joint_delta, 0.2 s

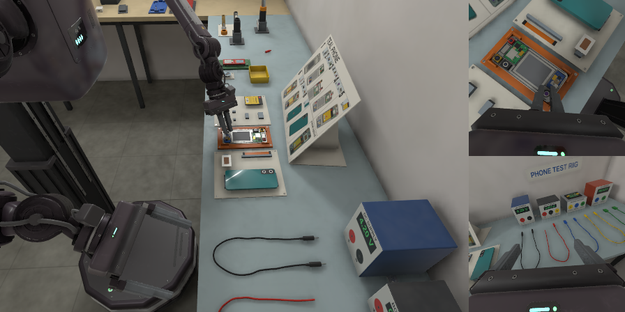R joints 2 102 -93 139 73 -22 -117, 322 -384 222, 88 -15 -46, -20 -98 -7, 110. L joints 59 58 -104 102 -27 -11 -119, 427 170 24, 24 -39 -89, -85 -52 0, 11. Torso joints 816. Base. Camera 412 -585 681, 4 69 -73, 100 -5 0

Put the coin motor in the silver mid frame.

L498499500498502505500504 B500500500
